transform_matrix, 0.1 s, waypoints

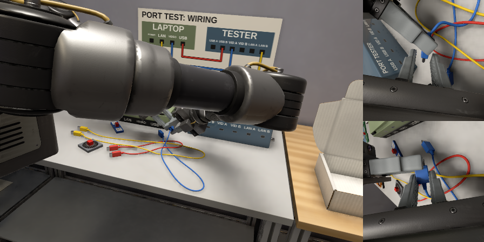R 582 -73 73, 0 78 -62, 43 -56 -71, 20. L 600 -52 75, 35 -62 -70, -44 56 -71, 26. Base. Camera -66 -561 476, 75 52 -42, 59 -81 6
right matrix: 0.901 0.433 -0.003 0.582 0.271 -0.559 0.783 -0.073 0.338 -0.707 -0.622 0.073; gripper: 0.020
left matrix: -0.828 -0.436 0.352 0.600 -0.556 0.557 -0.617 -0.052 0.073 -0.707 -0.704 0.075; gripper: 0.026
base: 0.000 0.000 0.000

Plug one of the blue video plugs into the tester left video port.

right matrix: 0.901 0.434 -0.002 0.578 0.271 -0.559 0.784 -0.079 0.338 -0.707 -0.621 0.074; gripper: 0.000
left matrix: -0.828 -0.438 0.349 0.600 -0.555 0.561 -0.614 -0.033 0.074 -0.702 -0.708 0.089
base: 0.000 0.000 -0.001
